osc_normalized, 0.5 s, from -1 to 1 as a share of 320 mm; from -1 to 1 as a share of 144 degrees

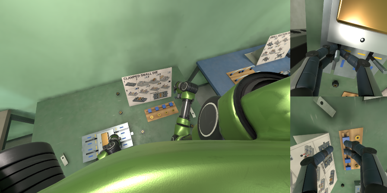R 410 -367 152, 0 0 -100, -100 0 0, 26, tips 0 -22 145, 12 21 147, -12 21 146. L 167 176 57, -7 2 -100, 98 19 -7, 0, tips 0 8 144, 12 -11 146, -12 -3 144. Base. Camera 91 -15 939, 42 -11 -90, -25 -97 0

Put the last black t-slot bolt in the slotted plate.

[0.001, -0.001, -0.001, 0.000, 0.000, 0.000, 0.58, 0.000, 0.000, 0.000, 0.000, 0.000, 0.000, 0.000, 0.000, 0.000, 0.000, -0.008, 0.000, 0.000, 0.000, 0.000, 1.00, 0.000, 0.002, 0.003, 0.000, 0.000, 0.000, 0.000, 0.000, 0.000, 0.000, 0.000, 0.000]
